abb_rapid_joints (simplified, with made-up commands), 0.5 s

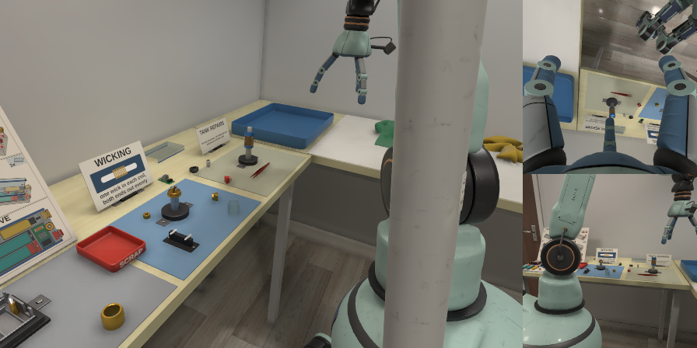R joints 50 5 96 9 72 -142, 292 -319 242, 0 0 -100, 0 100 0, 142, tips 0 -82 147, 71 41 147, -71 41 147. Torso joints 164. Base. Camera -126 475 407, 59 -68 -44, -73 -68 6
MoveAbsJ [49.8,5.0,95.6,8.9,72.4,-142.0], v10, fine, tool0;
g_MoveTo 142.1;
Set_thumb [0.0,-81.8,146.7];
Set_index [70.7,40.7,146.7];
Set_middle [-70.7,40.8,146.7];
Set_torso [164.0];
Set_base [0.0,0.0,0.0];

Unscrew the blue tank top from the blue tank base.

MoveAbsJ [47.0,5.6,92.7,8.6,74.7,-111.3], v50, fine, tool0;
g_MoveTo 123.8;
Set_thumb [0.0,-69.8,146.7];
Set_index [60.7,34.7,146.8];
Set_middle [-60.7,34.8,146.7];
